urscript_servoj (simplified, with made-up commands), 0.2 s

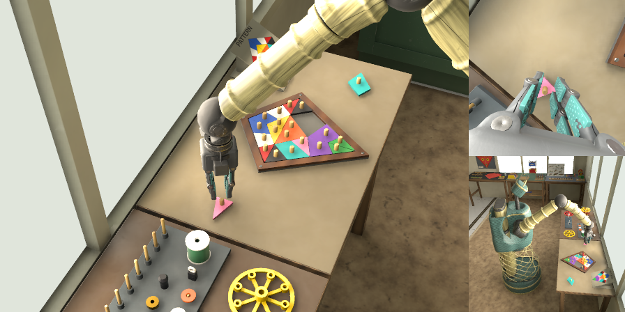R joints 135 8 11 94 -19 -42 86, 805 -194 54, 1 1 -100, -93 -36 -1, 24. Torso joints 478. Base. Camera 523 787 1281, 16 -65 -74, -97 -23 -2
servoj([2.3500, 0.1337, 0.1886, 1.6474, -0.3344, -0.7389, 1.4932])
rq_move(201)
set_torso([0.478])
set_base([0.000, 0.000, 0.0000])

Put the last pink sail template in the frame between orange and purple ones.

servoj([2.3380, 0.1263, 0.1845, 1.6466, -0.3392, -0.7291, 1.4903])
